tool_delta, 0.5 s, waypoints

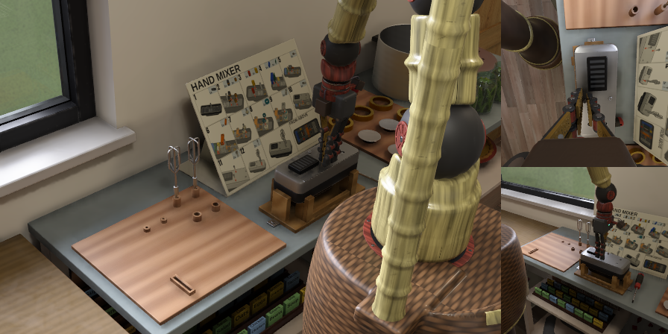R 223 886 1416, 0 100 0, -70 0 71, 8. Base. Camera 1038, 2 55 84, 100 -5 0

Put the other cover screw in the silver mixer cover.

R497501500500500500498 B500500500
